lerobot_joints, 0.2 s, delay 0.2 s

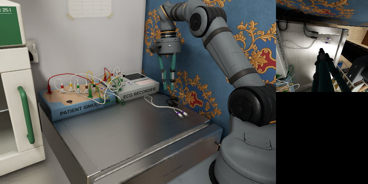R joints 61 -48 46 51 -42 121 -13, 516 -226 110, -25 6 -97, -65 -75 13, 20. Torso joints 688. Camera -55 392 451, 72 -56 -41, -60 -80 5
{"j1.pos": 60.9, "j2.pos": -47.9, "j3.pos": 46.3, "j4.pos": 50.7, "j5.pos": -41.8, "j6.pos": 121.4, "j7.pos": -13.2, "grip.pos": 16, "t1.pos": 688.0}

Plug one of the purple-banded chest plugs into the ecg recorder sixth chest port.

{"j1.pos": 50.5, "j2.pos": -30.5, "j3.pos": 54.0, "j4.pos": 48.7, "j5.pos": -52.5, "j6.pos": 131.5, "j7.pos": -27.1, "grip.pos": 16, "t1.pos": 688.1}
